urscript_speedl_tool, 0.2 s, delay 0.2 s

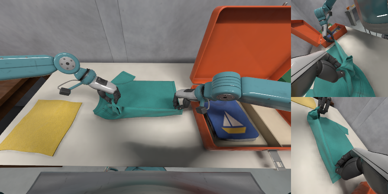R 165 421 234, 0 98 -18, -55 15 82, 0, tips 15 47 121, 22 56 125, 5 56 124. L -160 396 255, -1 99 -11, -100 -1 -7, 0, tips 17 -44 123, 21 -58 126, 4 -51 123. Base. Head 0 54. Camera 490, 0 81 58, 100 0 0

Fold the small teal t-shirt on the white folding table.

speedl(in_tool([0.020, -0.048, 0.030, 0.08, 0.05, -0.03]), a=5) # right
rq_move(255) # right
set_thumb([0.000, 0.000, 0.000]) # right
set_index([0.000, 0.000, 0.000]) # right
set_middle([0.000, 0.000, 0.000]) # right
speedl(in_tool([0.055, -0.002, -0.008, 0.02, -0.13, 0.05]), a=5) # left
rq_move(255) # left
set_thumb([0.000, 0.000, 0.000]) # left
set_index([0.000, 0.000, 0.000]) # left
set_middle([0.000, 0.000, 0.000]) # left
set_base([0.000, 0.000, 0.00])
set_head([0.00, 0.00])
